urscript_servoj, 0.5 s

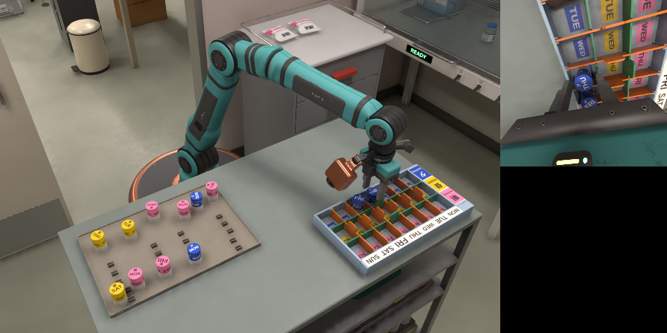R joints -9 18 78 0 84 105, 835 120 949, 0 0 -100, 99 -11 0, 46. Base. Camera 1380 -734 1869, -60 46 -65, 62 79 -2
servoj([-0.1537, 0.3199, 1.3562, -0.0012, 1.4617, 1.8356])
rq_move(149)
set_base([0.000, 0.000, 0.0000])

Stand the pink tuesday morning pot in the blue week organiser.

servoj([-0.0967, 0.2271, 1.4395, -0.0009, 1.4708, 1.7787])
